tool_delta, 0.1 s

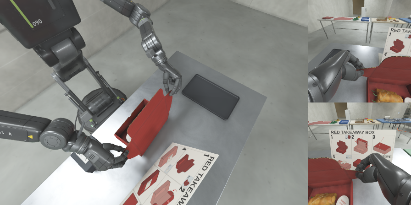R -110 555 98, 54 80 28, 53 -6 -85, 0, tips 15 41 124, 23 53 125, 6 57 126, -10 40 63, -21 40 57. L 75 555 360, -8 79 -60, -98 6 20, 0, tips 15 -40 124, 24 -51 125, 6 -56 126, -10 -40 61, -21 -39 55. Base. Camera 747, 0 87 48, 100 0 0

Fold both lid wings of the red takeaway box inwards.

R498491501490500515500t501508498i500498499m500494498r500500497l501500498 L499509501510500485501t501490497i499503499m500505498r500500498l500500499 B500500500
